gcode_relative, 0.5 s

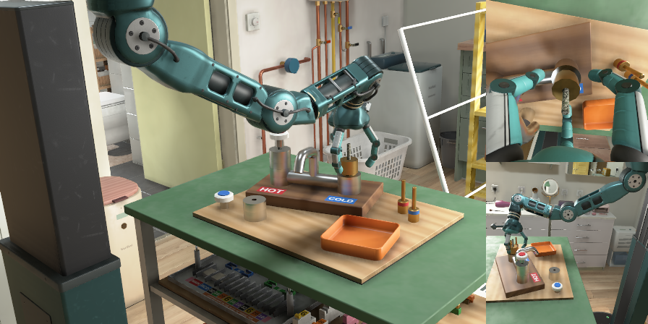R 646 -35 125, 0 0 -100, -37 -93 0, 80, tips 0 -49 153, 41 24 153, -42 24 153. Base. Camera -512 -925 631, 63 70 -32, 73 -68 -6

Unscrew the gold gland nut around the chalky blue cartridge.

G91 G1 X-3.8 Y-5.6 Z-0.2 A0.1 B0.1 C-9.2 S121.5
M100 (thumb) 0.0 -13.8 0.1
M100 (index) 12.2 6.8 0.2
M100 (middle) -12.5 6.6 0.2
